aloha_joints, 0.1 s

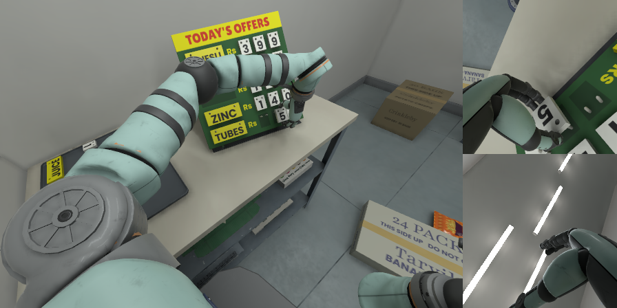R joints 10 11 -36 132 -134 -68 -128, 289 -113 315, 15 44 89, 5 -90 44, 81, tips 13 -10 103, 18 89 104, 3 90 105. L joints 94 47 -83 66 -126 100 68, 632 266 75, 40 66 -64, 34 55 77, 43, tips 12 -11 104, 18 -66 105, 3 -66 105. Torso joints 213. Base. Head 39 42. Camera 142 53 482, 46 47 -75, 62 -78 -10
[1.638, 0.824, -1.457, 1.157, -2.203, 1.746, 1.180, 0.53, 0.012, -0.011, 0.104, 0.018, -0.066, 0.105, 0.003, -0.066, 0.105, 0.178, 0.195, -0.627, 2.299, -2.340, -1.187, -2.236, 1.00, 0.013, -0.010, 0.103, 0.018, 0.089, 0.104, 0.003, 0.090, 0.105, 0.213, 0.000, 0.000, 0.000, 0.680, 0.733]

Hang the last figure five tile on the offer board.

[1.634, 0.822, -1.457, 1.143, -2.201, 1.739, 1.163, 0.34, 0.014, -0.031, 0.101, 0.017, -0.052, 0.103, 0.003, -0.059, 0.104, 0.178, 0.195, -0.627, 2.299, -2.340, -1.187, -2.236, 1.00, 0.013, -0.010, 0.103, 0.018, 0.089, 0.104, 0.003, 0.090, 0.105, 0.213, 0.000, 0.000, 0.000, 0.679, 0.733]
